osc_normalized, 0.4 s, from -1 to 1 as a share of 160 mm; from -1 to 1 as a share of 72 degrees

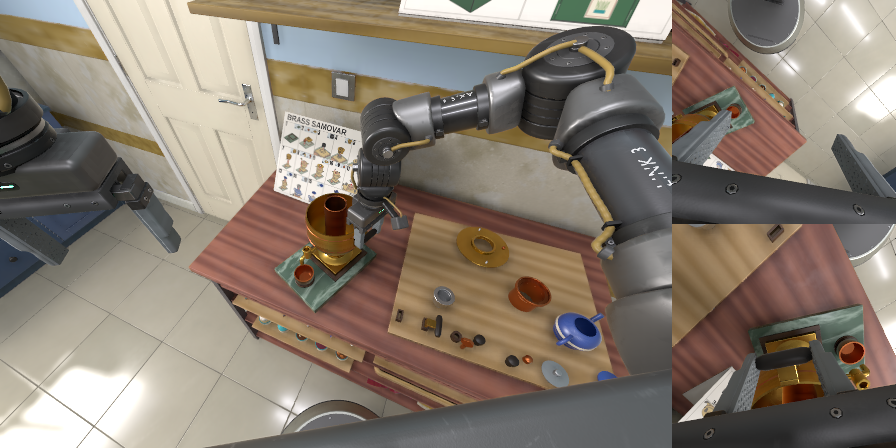R 511 -141 1019, 0 0 -100, -60 80 0, 54. L 325 208 1302, 0 0 -100, 0 100 0, 110. Camera 127 -10 1538, 64 -9 -77, -13 -99 0

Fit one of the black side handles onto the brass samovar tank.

[-0.003, 0.001, -0.055, 0.000, 0.000, 0.000, 0.21, 0.000, 0.000, 0.000, 0.000, 0.000, 0.000, -1.00]
